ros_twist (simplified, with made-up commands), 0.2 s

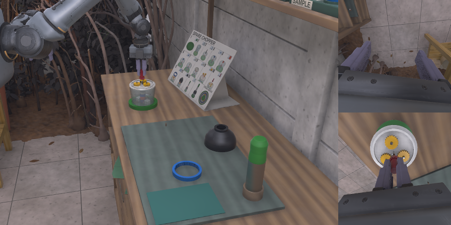R 402 -564 163, 0 0 -100, -6 -100 0, 14. L 666 -11 141, 0 0 -100, 0 100 0, 94. Base. Camera -1105 -729 716, 89 3 -45, 3 -100 0

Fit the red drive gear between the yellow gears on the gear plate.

right_twist: {linear: {x: 0.022, y: 0.006, z: -0.029}, angular: {x: 0.00, y: 0.00, z: 0.00}}
right_gripper: {position: 0.009}
left_twist: {linear: {x: 0.000, y: 0.000, z: 0.000}, angular: {x: 0.00, y: 0.00, z: 0.00}}
left_gripper: {position: 0.094}
cmd_vel: {linear: {x: 0.000, y: 0.000}, angular: {z: 0.00}}
